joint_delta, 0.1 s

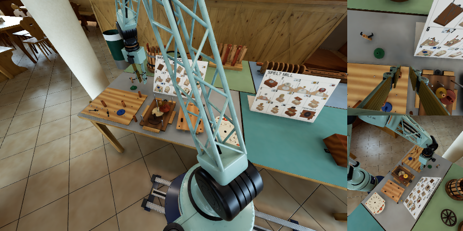R joints -1 38 93 -5 46 54, 864 -10 142, 4 -6 -100, -77 -64 1, 34. Torso joints 36. Base. Head -30 50. Camera 46 172 671, 55 -32 -77, -50 -87 0

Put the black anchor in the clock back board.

R488538424481524571500 B500500500
